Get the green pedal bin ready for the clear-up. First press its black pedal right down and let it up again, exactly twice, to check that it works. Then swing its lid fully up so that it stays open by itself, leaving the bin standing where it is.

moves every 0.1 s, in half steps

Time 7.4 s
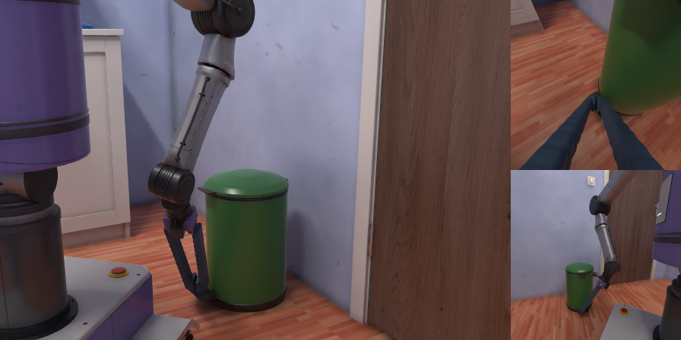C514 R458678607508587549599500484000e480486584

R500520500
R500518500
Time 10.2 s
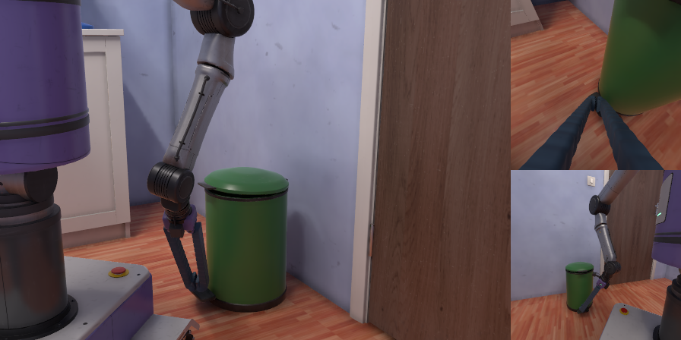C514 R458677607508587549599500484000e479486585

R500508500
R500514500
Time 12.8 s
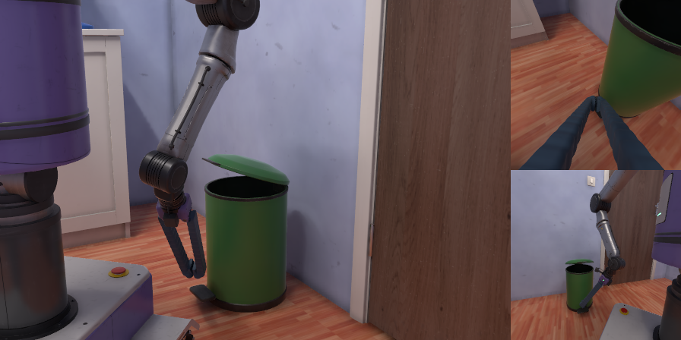C514 R456664606510583555599499484000e483482584

R488406500520500498500
R491402499523500498500
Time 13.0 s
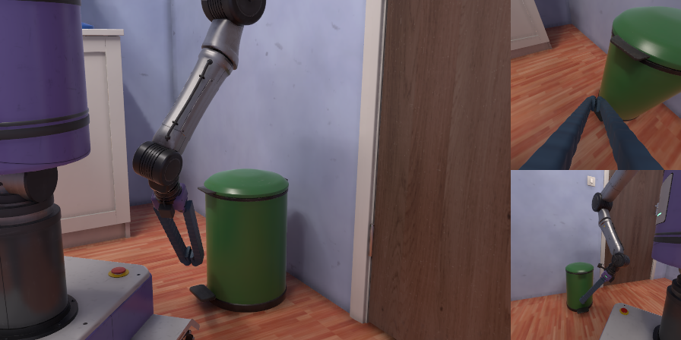C514 R455654606511579560599499483000e486479582

R492400502525500497500
R495400504525498497500
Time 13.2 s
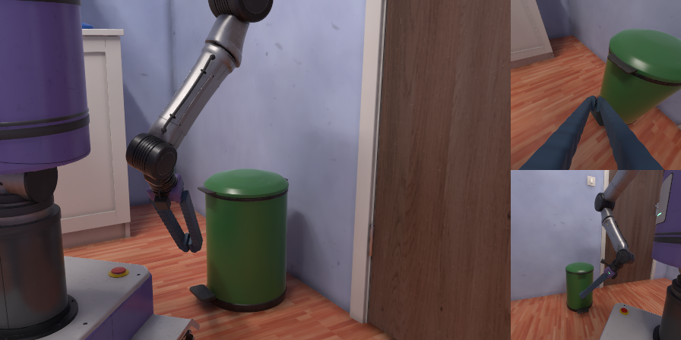C514 R454643606512574566599499483000e491478578

R497404505523498498500
R501414506520500498500
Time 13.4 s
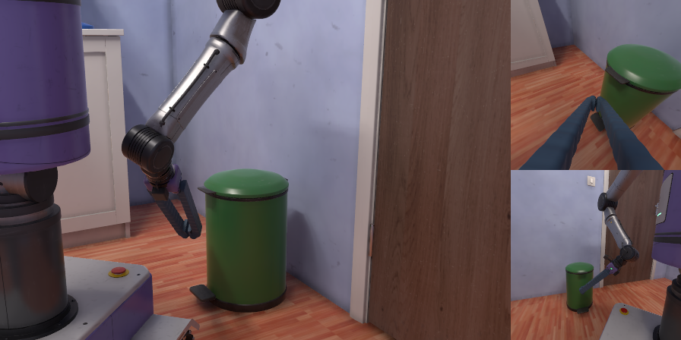C514 R454633606512570570599499483000e495476573

R504428505517500499500
R504444505513498498500
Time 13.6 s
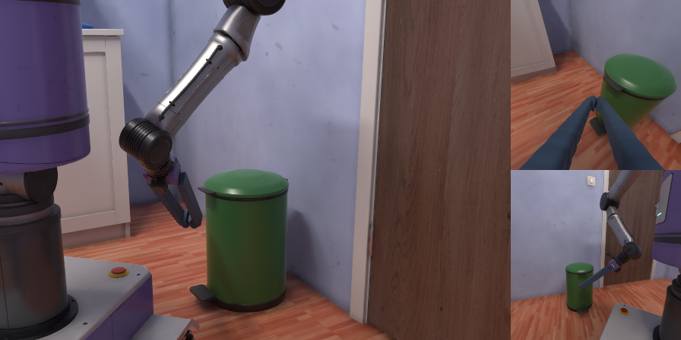C514 R455626607513567574599500483000e499474570

R502460504
R502478501
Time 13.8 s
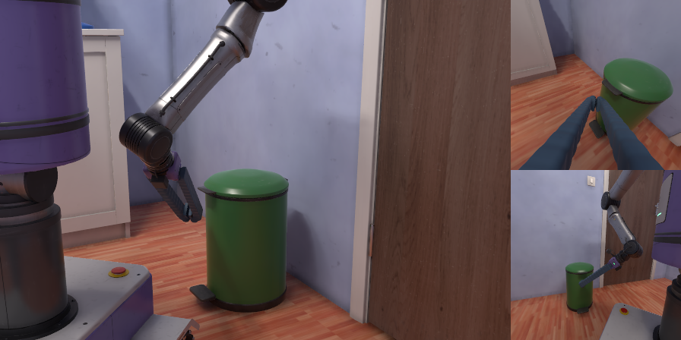C514 R455623607513566574599499484000e501472568

R500492500504500500500
hold
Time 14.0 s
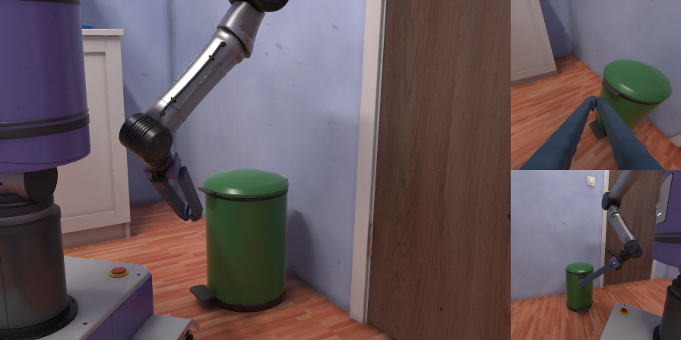C514 R455622607513565575599500484000e501472567

hold
R507490504
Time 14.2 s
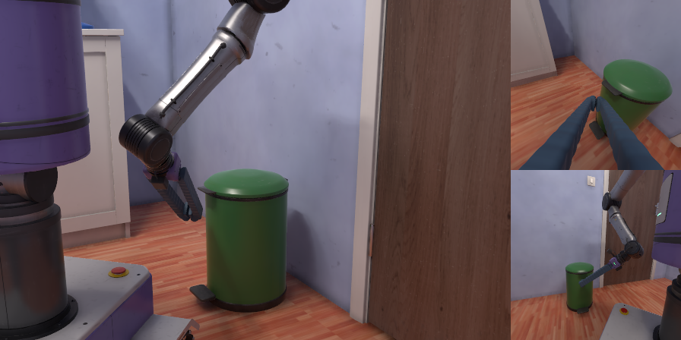C514 R455622607513564575599500484000e501473566

R515482509
R515472509
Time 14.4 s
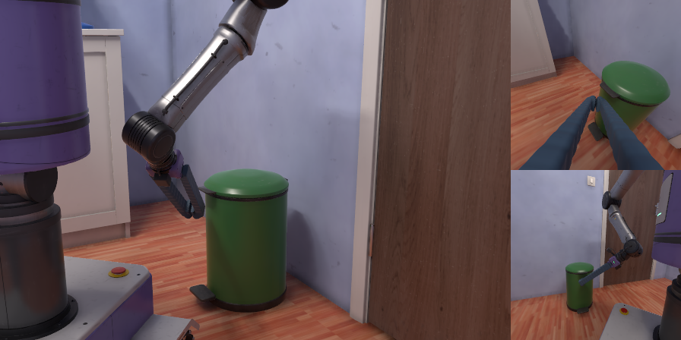C514 R457620608513564576599500484000e502471566

R510466506
R505464503
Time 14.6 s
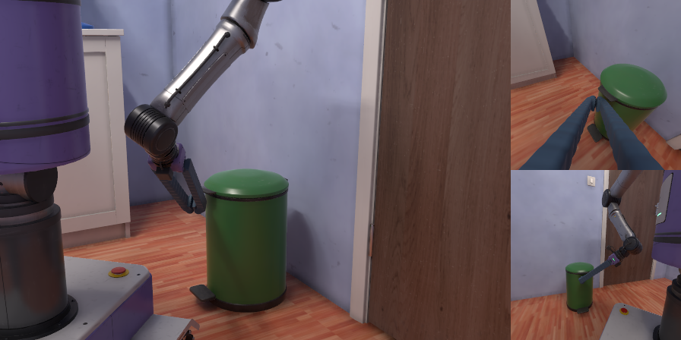C514 R458617609513564575599500484000e503467567

R503462502
R502460501
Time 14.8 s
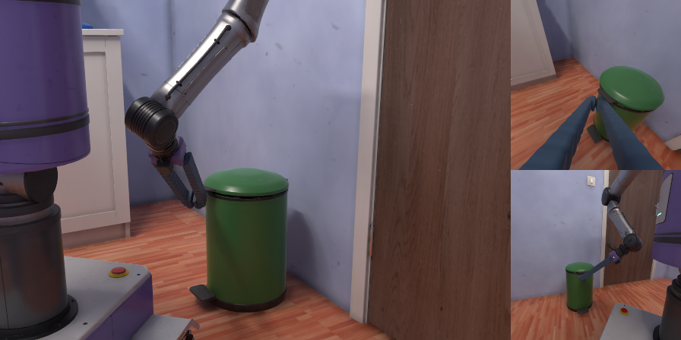C514 R458613609513565575599500484000e504464568

R502460501
R502452501
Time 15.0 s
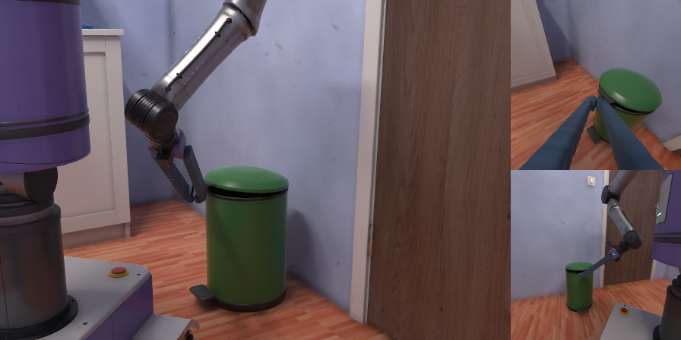C514 R458608609513565575599500484000e505460568

R503442502
R509428505
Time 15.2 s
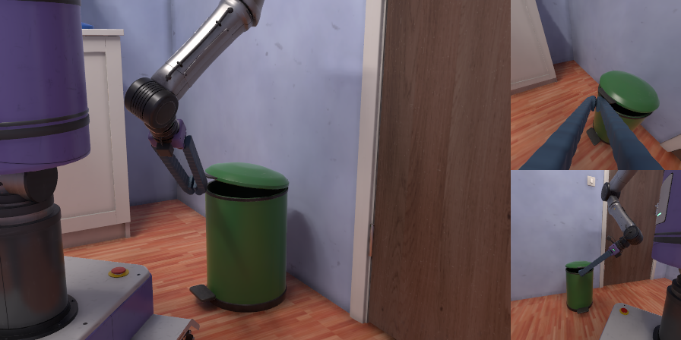C514 R459602609513565575599500483000e506455569

R512418507
R520412513500502500500
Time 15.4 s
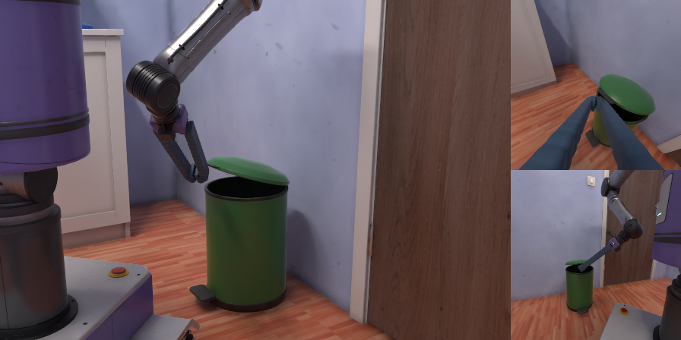C514 R460593610513565575599500483000e507446570

R526410516500504500500
R531410522500506500500
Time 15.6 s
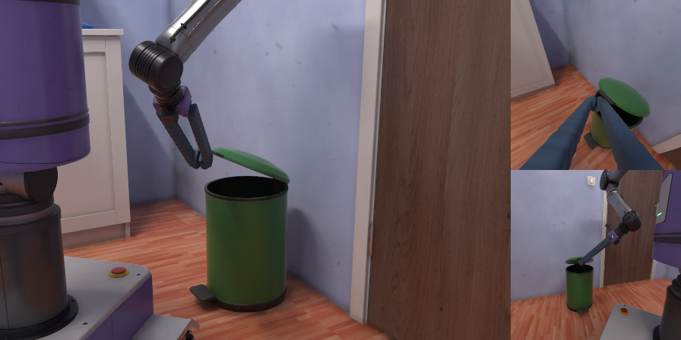C514 R463583612514566574598500481000e507435573

R539412524500506500500
R544416527497508501500
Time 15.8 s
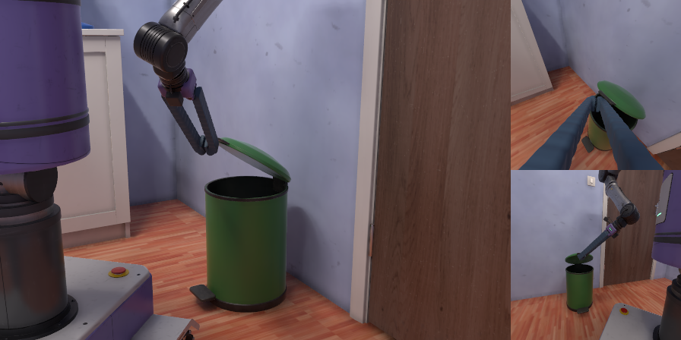C514 R468574615516566573598500478000e505422575

R550422529497510501500
R555426536497510501500
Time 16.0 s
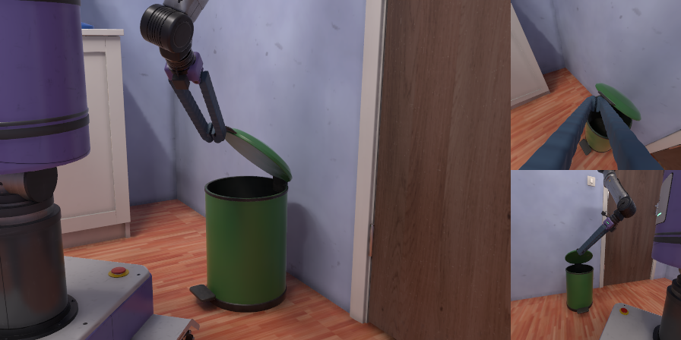C514 R473566618519567572597500475000e502408578

R562430536497510501500
R563436539497510501500
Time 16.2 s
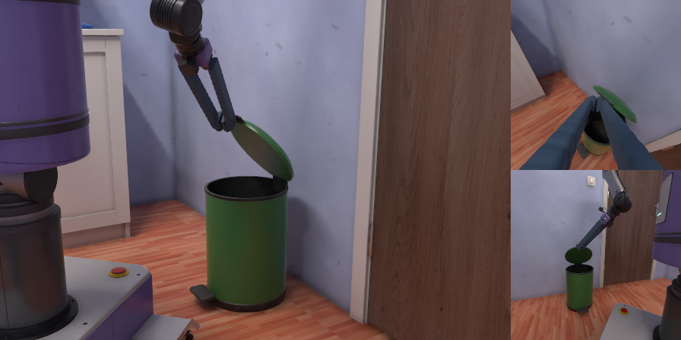C514 R480559622521568570596500471000e498394579

R567444539497510501500
R572450542496510500500
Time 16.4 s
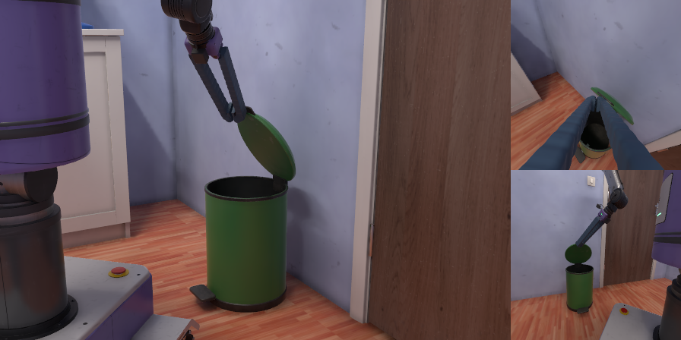C514 R488554627523569569595501468000e495382579

R576456545496510500500
R577462547498508499500
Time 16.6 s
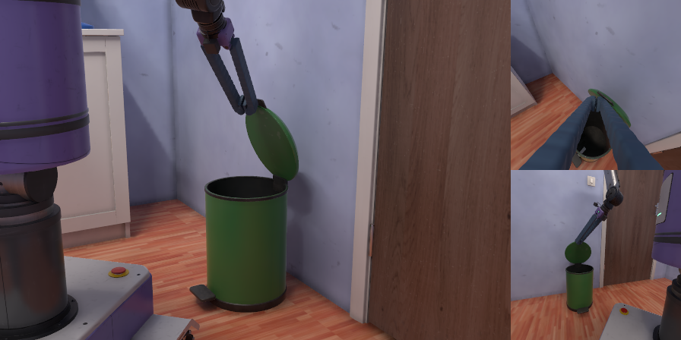C514 R496549632525570567594501465000e490372578

R576472545498506499500
R572478540498506499500
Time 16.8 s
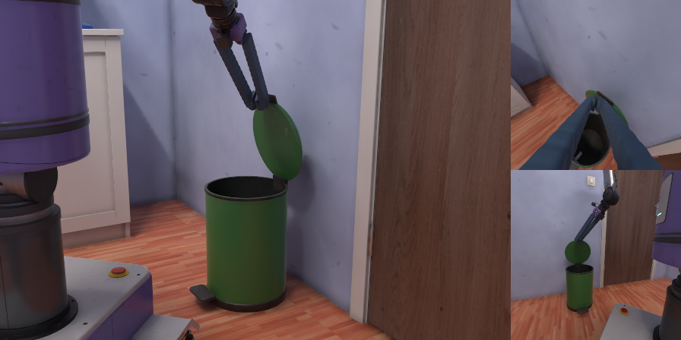C514 R504547637526570566593501463000e489366577

R564486537
R552492530
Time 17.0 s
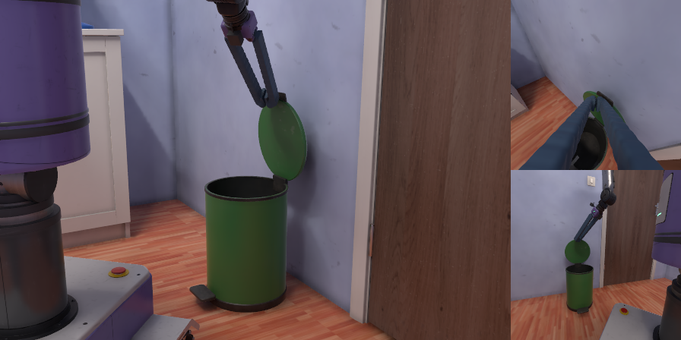C514 R511546641526571566593501462000e488363576

R542496524
R532496517
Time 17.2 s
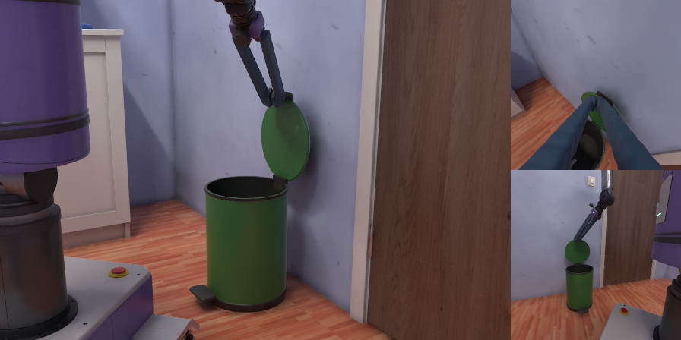C514 R515546643526571566593500462000e488363575

R520496513
R507496504
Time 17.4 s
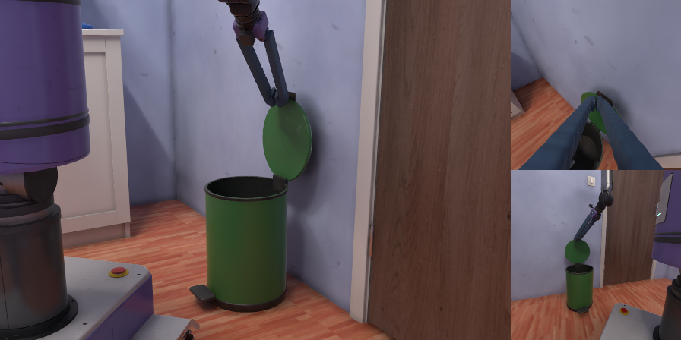C514 R517546644527571566593500462000e488363575

R495498497
R485498491
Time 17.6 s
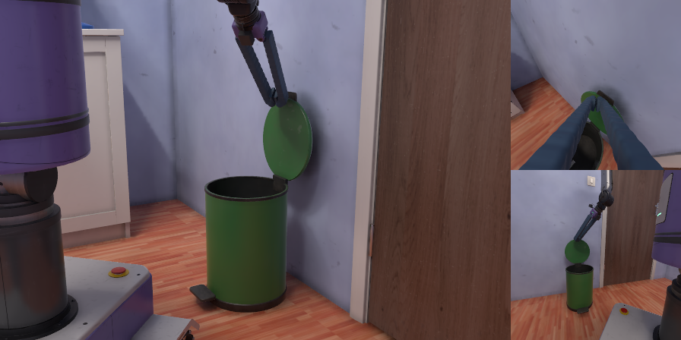C514 R516546644527571566593500462000e488363575

R476498485
R473496483
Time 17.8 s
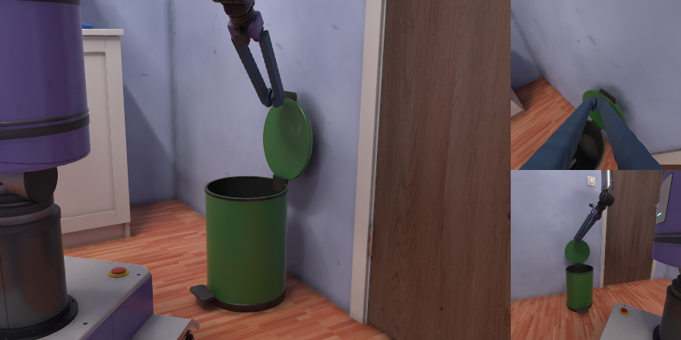C514 R513546642527571566592500462000e488363575

R474496484
R485498491
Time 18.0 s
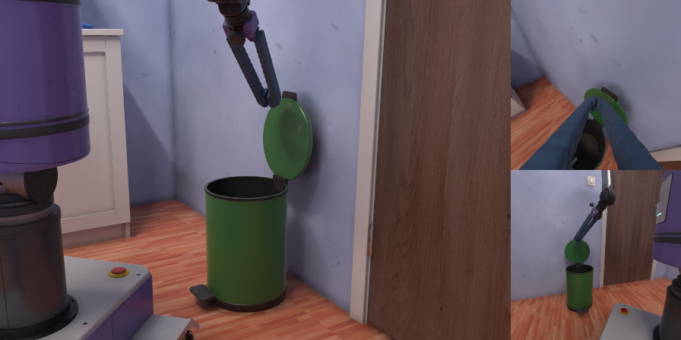C514 R510546640527571566592500462000e487363576

hold
hold
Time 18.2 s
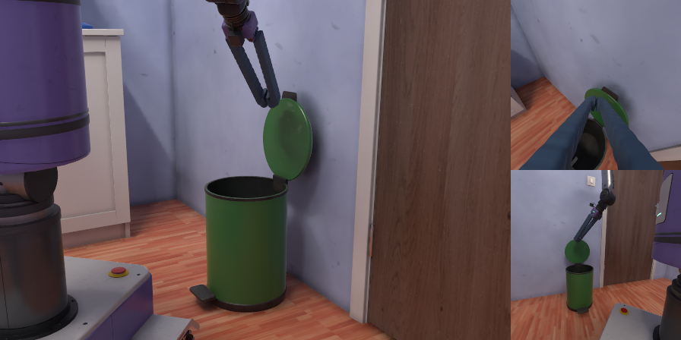C514 R510546641527570566592500462000e487364576

R484484488500500500540
R468468480500500500540
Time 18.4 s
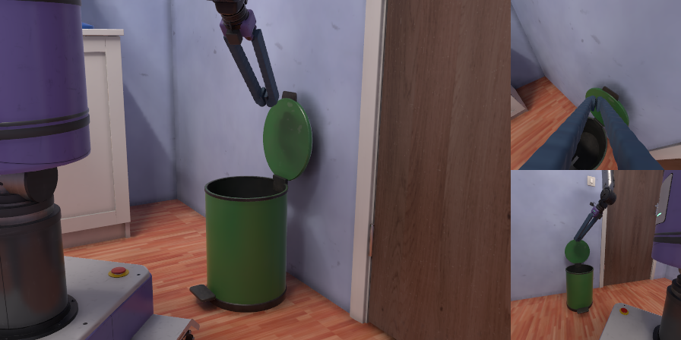C514 R508544639527571565592500462008e487363576

R459450475500500500540
R459436475500500500540
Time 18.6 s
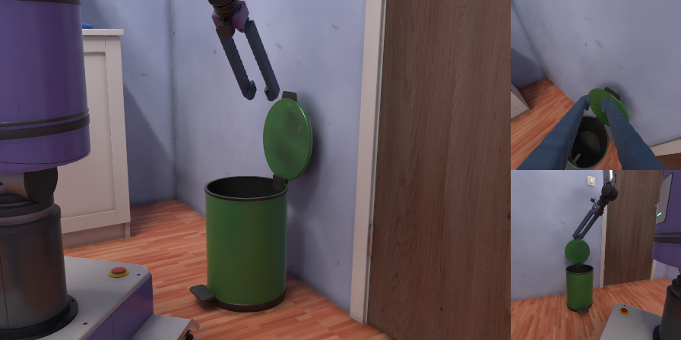C514 R504539636527571565592500462045e484358575

R460422478500500500540
R465418481499500502540
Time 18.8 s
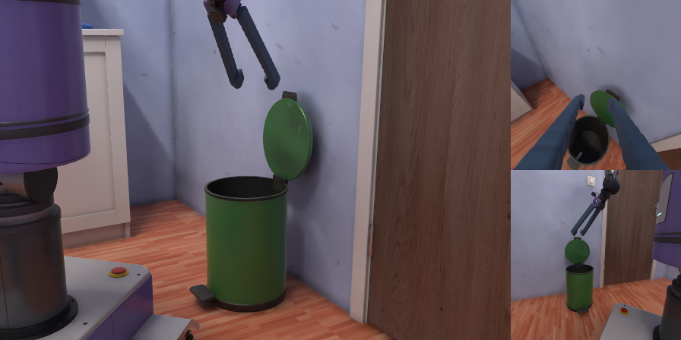C514 R499530634528570565592499461086e480350573

R474424484499498502540
R481432488500498500540
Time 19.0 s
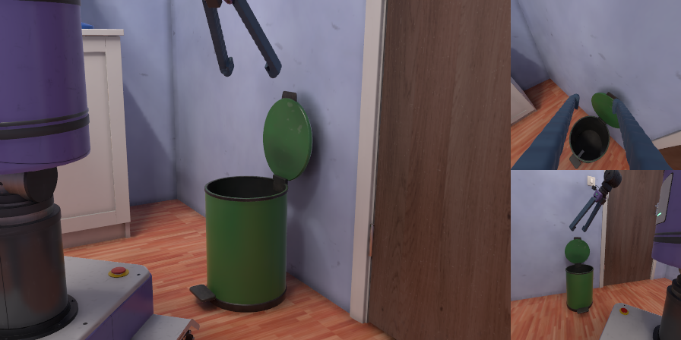C514 R497522632527571565592499462129e475341570

R486448492502500501540
R491462495502500501540
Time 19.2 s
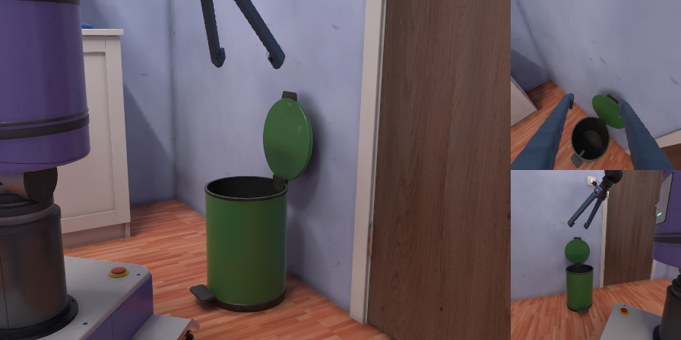C514 R495518632527571565592500461165e472336567

R498480496500500500538
R498490499
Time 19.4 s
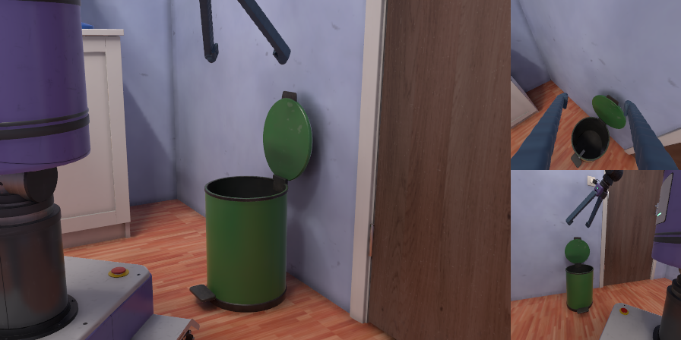C514 R495516631528571565592500461190e470333566

hold
hold
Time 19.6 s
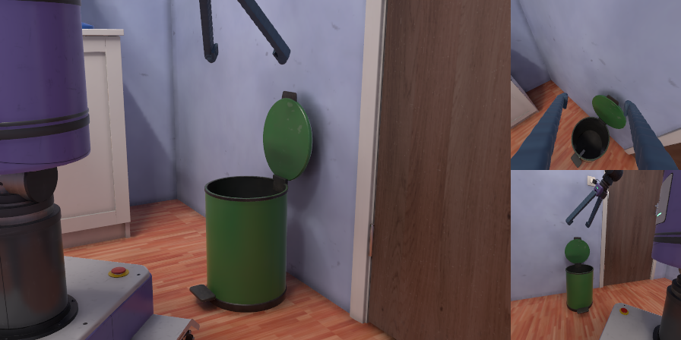C514 R495516631528571565592500461190e470333566

hold
hold
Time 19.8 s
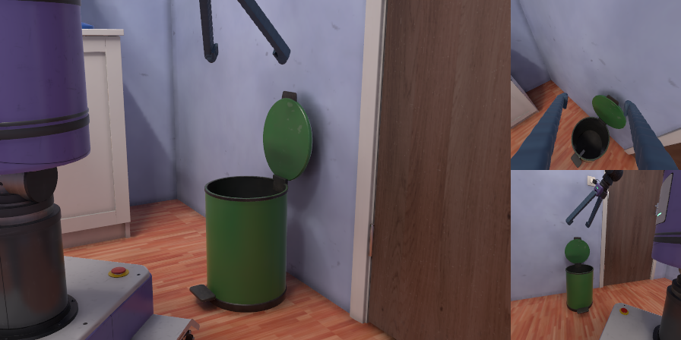C514 R495516631528571565592500461190e470333566

hold
hold
